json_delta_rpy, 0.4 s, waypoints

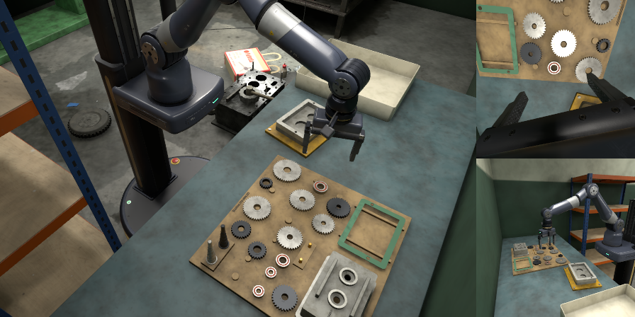R 632 -14 165, 0 0 -100, -93 -37 0, 110. Base. Camera 800 -662 811, -39 56 -73, 82 58 0

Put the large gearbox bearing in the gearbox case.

{"arm": {"position": {"x": 2.7, "y": -0.7, "z": -5.7}, "rotation": {"roll": 0.1, "pitch": -0.1, "yaw": 0.1}}, "base": {"forward": 0.0, "left": -0.1, "turn_left": 0.0}}
